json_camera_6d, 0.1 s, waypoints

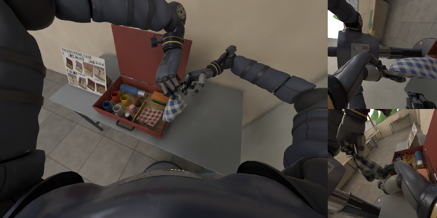R 113 -68 474, -35 93 -7, -92 -33 20, 12, tips 16 36 122, 23 63 124, 6 63 123, -10 40 65, -21 39 58. L 39 -51 383, 45 74 50, 63 -66 41, 0, tips 12 -41 124, 23 -46 124, 7 -53 126, -10 -43 56, -22 -42 51. Base. Head -3 58. Camera 726, 0 -53 -85
{"right": {"position": [0.113, -0.068, 0.474], "rotation": [-0.160, -0.133, -0.978, -0.923, -0.330, 0.196], "gripper": 0.012, "thumb": [0.016, 0.036, 0.122], "index": [0.023, 0.063, 0.124], "middle": [0.006, 0.063, 0.123], "ring": [-0.010, 0.040, 0.065], "little": [-0.021, 0.039, 0.058]}, "left": {"position": [0.039, -0.051, 0.383], "rotation": [-0.635, -0.132, 0.761, 0.629, -0.660, 0.411], "gripper": 0.000, "thumb": [0.012, -0.041, 0.124], "index": [0.023, -0.046, 0.124], "middle": [0.007, -0.053, 0.126], "ring": [-0.010, -0.043, 0.056], "little": [-0.022, -0.042, 0.051]}, "base": [0.000, 0.000, 0.000], "head": [-0.053, 1.013]}

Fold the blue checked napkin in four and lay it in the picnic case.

{"right": {"position": [0.113, -0.066, 0.469], "rotation": [-0.183, -0.149, -0.972, -0.900, -0.372, 0.227], "gripper": 0.013, "thumb": [0.016, 0.037, 0.121], "index": [0.023, 0.063, 0.124], "middle": [0.006, 0.064, 0.123], "ring": [-0.010, 0.040, 0.065], "little": [-0.021, 0.039, 0.058]}, "left": {"position": [0.040, -0.050, 0.383], "rotation": [-0.636, -0.129, 0.761, 0.623, -0.667, 0.408], "gripper": 0.000, "thumb": [0.020, -0.077, 0.105], "index": [0.018, -0.032, 0.117], "middle": [0.004, -0.034, 0.116], "ring": [-0.010, -0.042, 0.056], "little": [-0.021, -0.041, 0.052]}, "base": [0.000, 0.000, 0.000], "head": [-0.053, 1.011]}
